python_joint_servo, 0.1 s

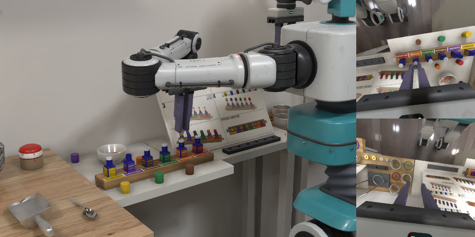R joints 116 39 -91 94 -69 104 -123, 450 -190 262, 0 0 -100, 0 100 0, 38. L joints 88 70 -81 128 87 -92 58, 387 281 110, 14 0 -99, -1 100 -1, 15. Torso joints 379. Base. Camera -768 1040 554, 80 -52 -29, -55 -84 -2
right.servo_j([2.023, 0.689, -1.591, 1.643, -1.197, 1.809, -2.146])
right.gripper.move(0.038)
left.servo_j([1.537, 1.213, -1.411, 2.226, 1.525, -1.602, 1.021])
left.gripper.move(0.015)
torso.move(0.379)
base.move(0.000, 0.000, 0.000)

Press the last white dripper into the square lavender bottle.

left.servo_j([1.517, 1.355, -1.394, 2.179, 1.530, -1.586, 0.835])
left.gripper.move(0.000)
